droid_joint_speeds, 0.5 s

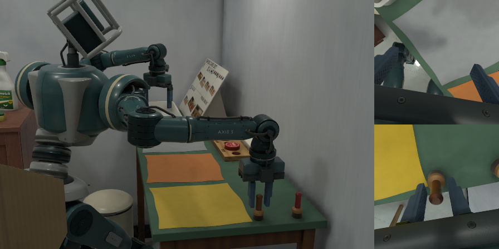R joints 86 135 -89 92 94 -88 -88, 51 -680 50, 1 0 -100, 70 -71 0, 32. L joints 98 6 -80 87 -82 102 -97, 414 -45 155, 0 0 -100, 0 -100 0, 110. Torso joints 257. Base. Camera -925 -1114 584, 79 54 -29, 57 -82 1

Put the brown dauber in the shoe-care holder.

[0.00, 0.00, -0.02, 0.00, 0.00, 0.01, 0.00, 0.75, 0.00, 0.00, 0.00, 0.00, 0.00, 0.00, 0.00, 0.00, 0.000, 0.000, 0.000, 0.000]
